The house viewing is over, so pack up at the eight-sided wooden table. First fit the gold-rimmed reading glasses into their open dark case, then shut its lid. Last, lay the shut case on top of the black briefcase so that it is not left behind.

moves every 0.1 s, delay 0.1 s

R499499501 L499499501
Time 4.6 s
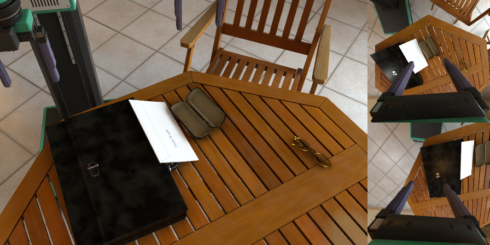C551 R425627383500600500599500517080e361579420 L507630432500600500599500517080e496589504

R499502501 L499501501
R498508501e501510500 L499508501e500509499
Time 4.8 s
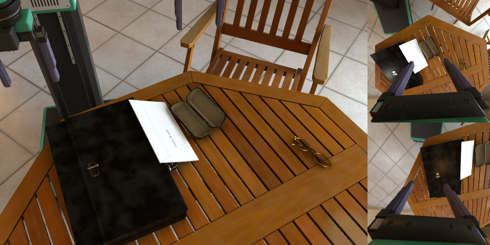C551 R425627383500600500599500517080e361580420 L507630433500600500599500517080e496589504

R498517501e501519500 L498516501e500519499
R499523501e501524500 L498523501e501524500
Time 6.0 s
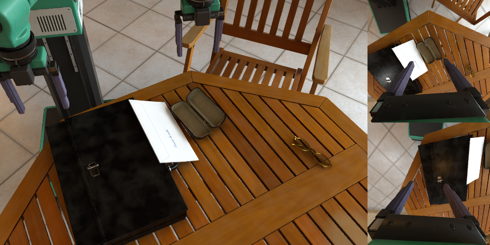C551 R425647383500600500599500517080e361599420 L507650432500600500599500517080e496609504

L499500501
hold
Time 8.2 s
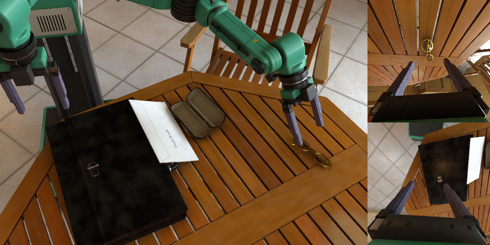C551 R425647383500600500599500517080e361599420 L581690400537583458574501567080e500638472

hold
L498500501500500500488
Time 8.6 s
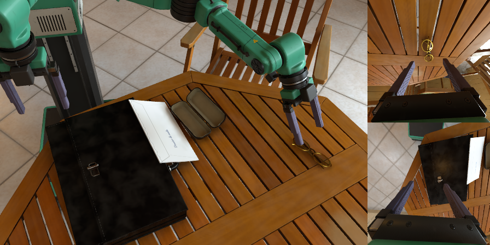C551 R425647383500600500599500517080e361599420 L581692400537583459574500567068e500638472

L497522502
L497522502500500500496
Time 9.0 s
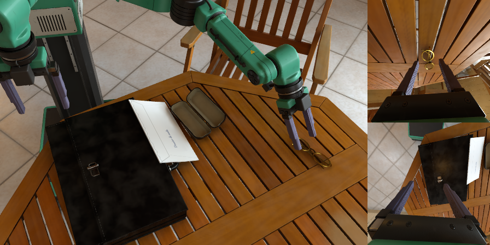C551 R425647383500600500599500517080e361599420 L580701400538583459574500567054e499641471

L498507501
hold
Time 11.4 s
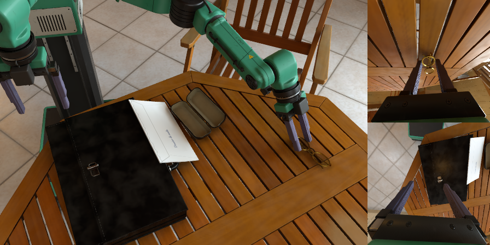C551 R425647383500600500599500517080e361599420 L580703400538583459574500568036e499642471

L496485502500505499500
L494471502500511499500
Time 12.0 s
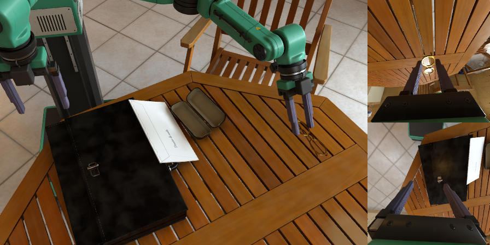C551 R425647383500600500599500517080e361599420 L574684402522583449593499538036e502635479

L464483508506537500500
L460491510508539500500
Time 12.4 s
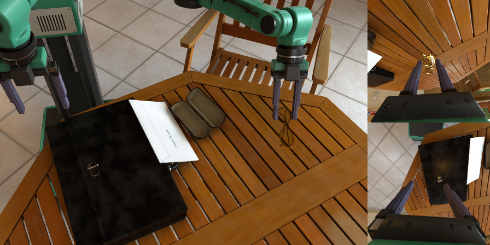C551 R425647383500600500599500517080e361599420 L558679405495588453599497483036e502633479

L455499511507539500500e499496495
L456499511506539500500
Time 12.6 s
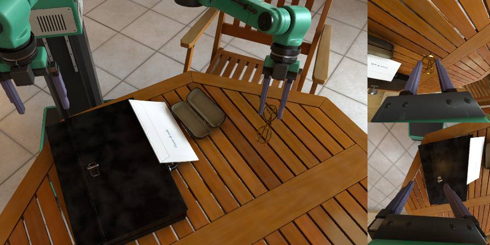C551 R425647383500600500599500517080e361599420 L549679407484591461590497457036e502632479

L459499510504540500500
L463499510502540500500
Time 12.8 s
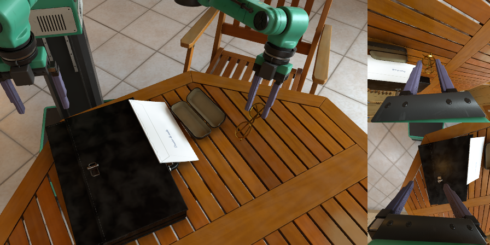C551 R425647383500600500599500517080e361599420 L541679409474592470574499433036e502632478

L465499509501539500500
L466500509501539500500
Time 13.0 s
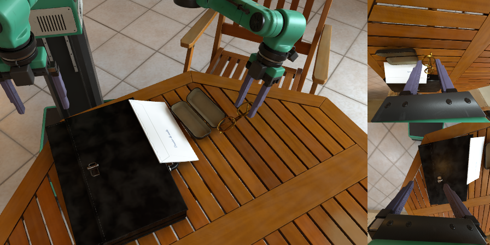C551 R425647383500600500599500517080e361599420 L534679411467592479552499414036e502632477

L466500508501540500500
L466499508500540501500
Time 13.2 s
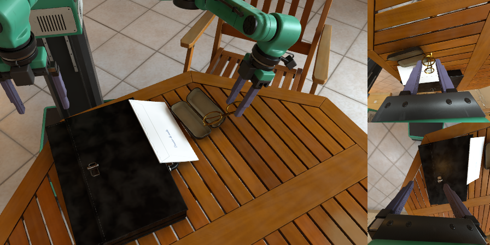C551 R425647383500600500599500517080e361599420 L527679412463592490525499403036e501633476

L467500509500539501500
L468501509500539500500
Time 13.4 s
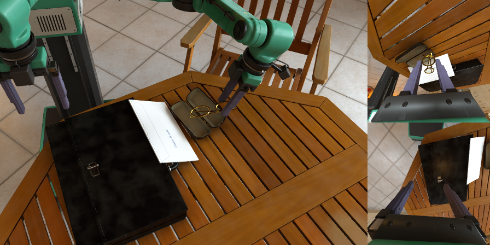C551 R425647383500600500599500517080e361599420 L520680414461592501496499400036e501634475

L471506508501539501500
L475511506502538502500e496503486
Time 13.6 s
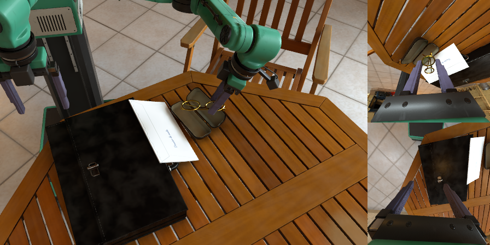C551 R425647383500600500599500517080e361599420 L514681415463592512467500405036e501634473

L479520505503537505500e494504481
L483527504505535506500e492503474
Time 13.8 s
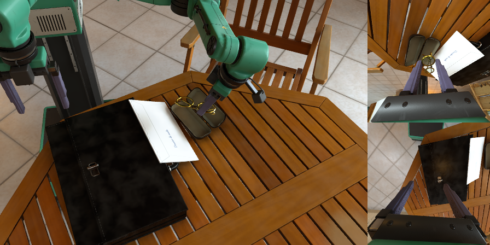C551 R425647383500600500599500517080e361599420 L510685416465590524443500418036e500635470

L489527503505529506500e490505477
L494520502503521504500e492505481
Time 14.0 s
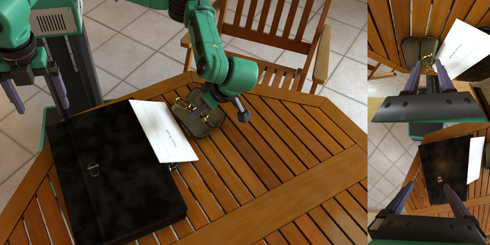C551 R425647382500600500599500517080e361599420 L507691417467587536426500433036e498636465

L497511502501511502500
L498503502
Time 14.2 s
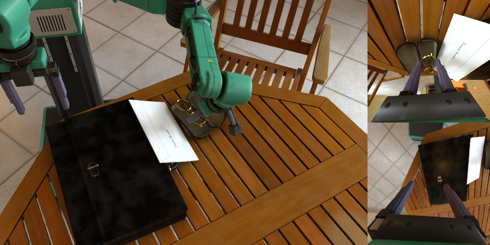C551 R425647382500600500599500517080e361599420 L507694417469586540420499440036e497637462

hold
hold
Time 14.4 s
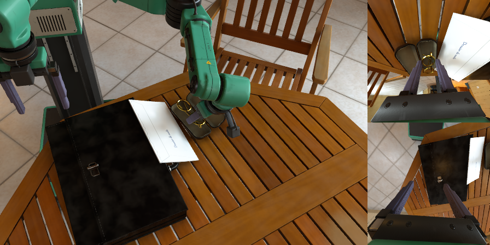C551 R425647383500600500599500517080e361599420 L507694417470587540420499441036e497637463

hold
L499499500
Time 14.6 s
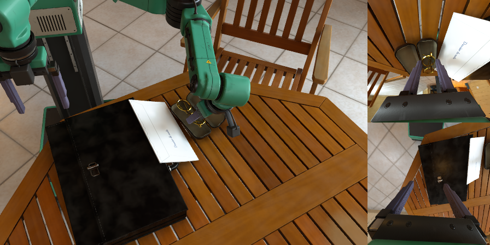C551 R425647383500600500599500517080e361599420 L507694417470587540420499440036e497637463

L499501500500499500500
L499506501500498500500
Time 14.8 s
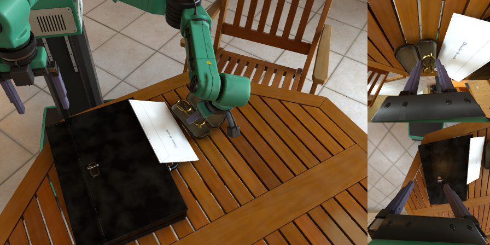C551 R425647383500600500599500517080e361599420 L507695417469586540420499440036e497637463

L498509501500498499500
L499508501
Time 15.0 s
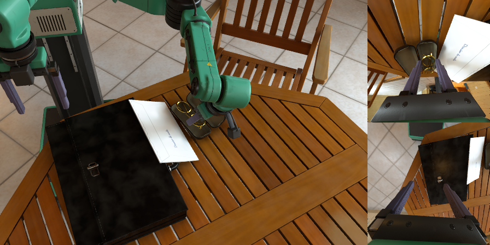C551 R425647383500600500599500517080e361599420 L506697417469586539421499439036e497638463

L499507501
L499507501
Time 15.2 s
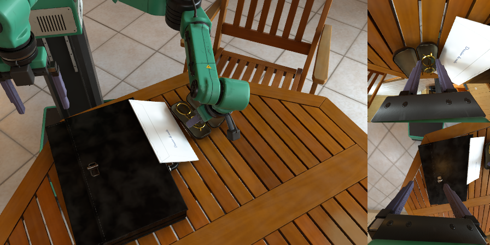C551 R425647383500600500599500517080e361599420 L507699417469587539421500439036e497638462

L499506501
hold
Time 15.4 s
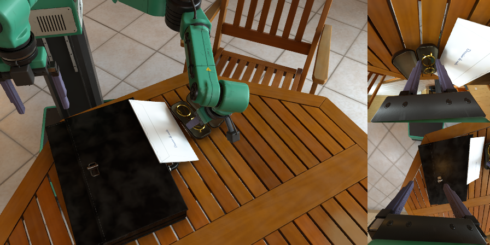C551 R425647383500600500599500517080e361599420 L507700417469587539421500439036e497639462

hold
hold
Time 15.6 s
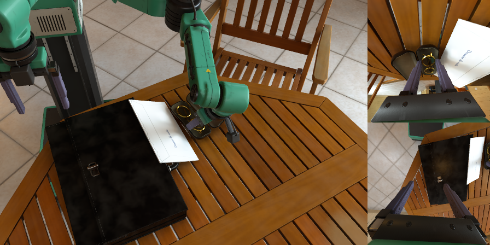C551 R425647383500600500599500517080e361599420 L507700417469587539421500439036e497639462

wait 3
L500499501
hold
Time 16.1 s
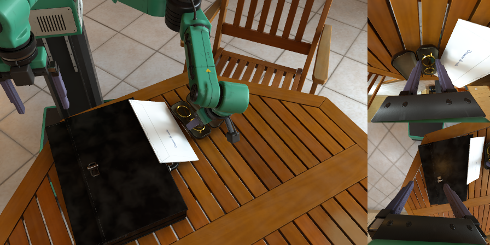C551 R425647383500600500599500517080e361599420 L507700417469587539421500439036e497639462

hold
hold
L498499501500500500510
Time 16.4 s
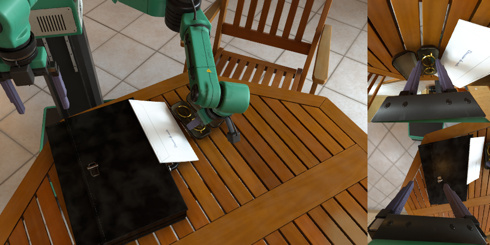C551 R425647383500600500599500517080e361599420 L507700417469587539421500439036e497639462

L498499501500500500506
hold
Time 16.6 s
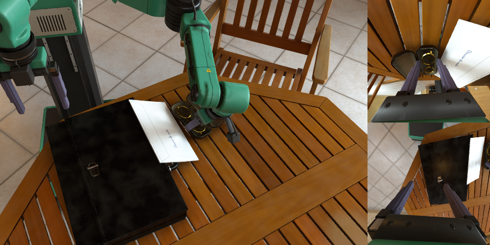C551 R425647383500600500599500517080e361599420 L507700417469587539421500439046e497639462

hold
L499495501500499500500
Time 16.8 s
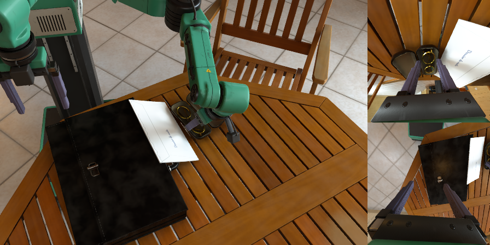C551 R425647383500600500599500517080e361599420 L507701417469587539421500439042e497639462

L499488501500498500500
L500483501499491498500
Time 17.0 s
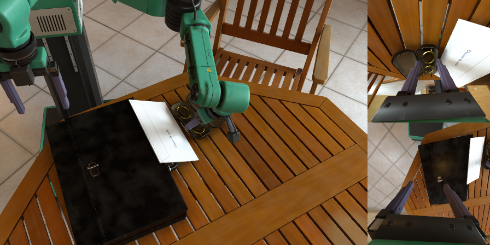C551 R425647383500600500599500517080e361599420 L507699417469587539422500438042e497638463

L501483502498480495500
L501484503497472493500
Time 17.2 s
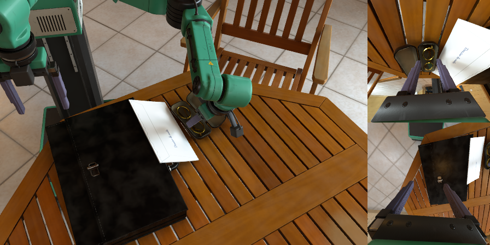C551 R425647383500600500599500517080e361599420 L507695417467588533431501428042e499637466

L502484504496467492500
L502483504496464492500
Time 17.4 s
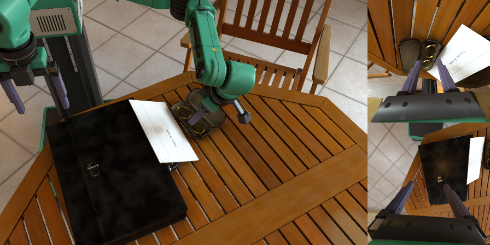C551 R425647383500600500599500517080e361599420 L508692418466591523450503413042e501635474

L502484504497464492500
L502485504497464492497
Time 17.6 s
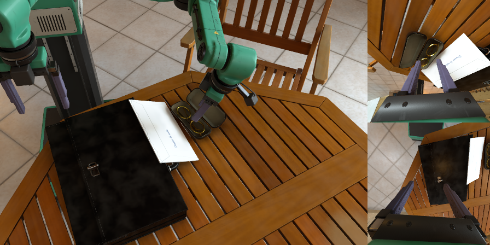C551 R425647383500600500599500517080e361599420 L508689418467594511475503403042e502633482

L503487506496464492497
L504489508500464496500
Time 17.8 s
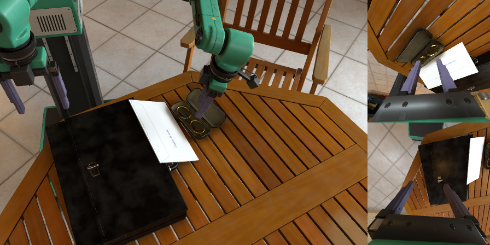C551 R425647383500600500599500517080e361599420 L509686419472596500502501400039e503631490

L504491509506465503500
L505493510510466509500
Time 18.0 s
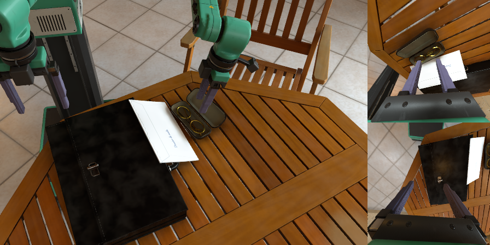C551 R424647383500600500599500517080e361599420 L510684421471596496527504404039e502630494

L506496511511466511500
L506497513510466511500
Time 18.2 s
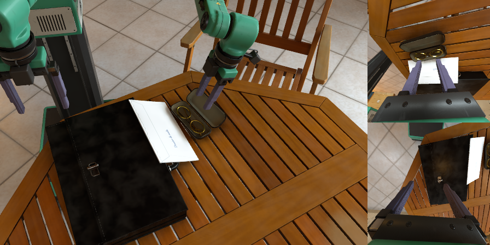C551 R425647383500600500599500517080e361600420 L512684423464593495550515415039e502629494

L506497514510466510500
L507497515510466510500
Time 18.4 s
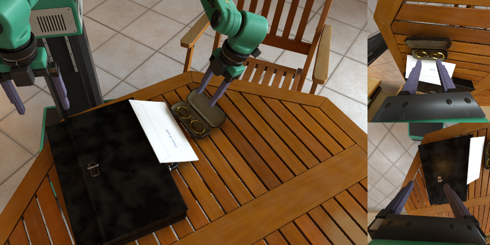C551 R425647383500600500599500517080e361599420 L513683426459591492568525431039e502629497

L507498514511467510500
L507501513511467511500
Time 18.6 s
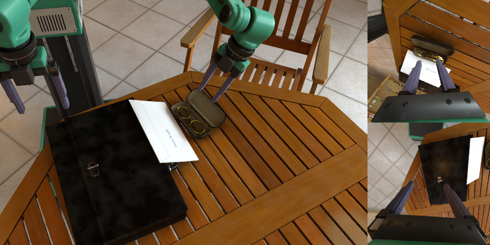C551 R425647383500600500599500517080e361599420 L515683429454588488580535452039e502628499

L507502512510466511500e499501511
L508503511510466510497
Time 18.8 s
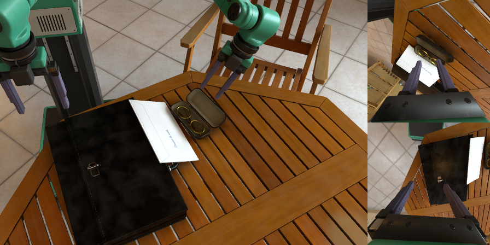C551 R425647383500600500599500517080e361600420 L517684431451585483586545476039e501628501

L508504510510466510497
L507507510511466510500
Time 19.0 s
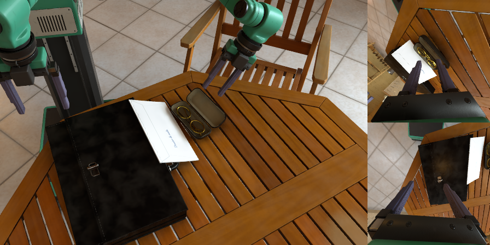C551 R425647383500600500599500517080e361600420 L519685433449583477585552502035e500628504

L507508509510467510500
L507507507509471509500
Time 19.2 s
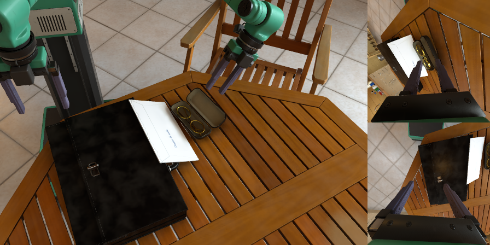C551 R425647383500600500599500517080e361600420 L520687435450581470577557526036e500627507

L505505505507478507500
L503503503504486504500
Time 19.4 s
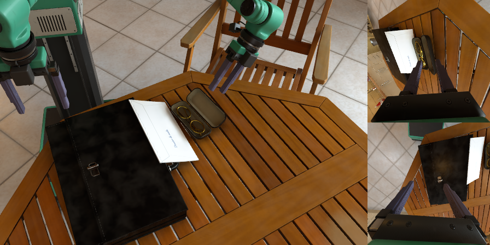C551 R425647383500600500599500517080e361600420 L522688436451580466568560542036e499626508

hold
hold
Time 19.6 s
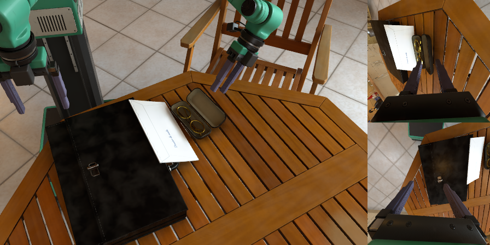C551 R425647383500600500599500517080e361600420 L522689436451580465565560547036e499626509

hold
R488499501 L499502500498500503500
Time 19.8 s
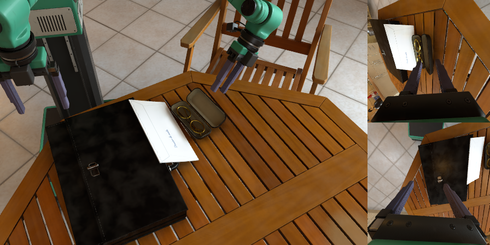C551 R425647383500600500599500517080e361600420 L522689436452580465565560547036e499626509

R477499501 L498505500495500507500
R469499501 L497508500492500511500
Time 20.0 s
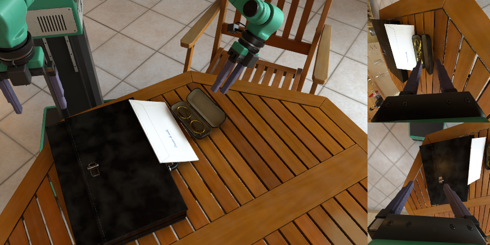C551 R420647383500600500599500517080e356599419 L522690436448576462562565545036e499626507

R466499501 L497509499490500513500
R469499501e472495499 L498510499490500514500
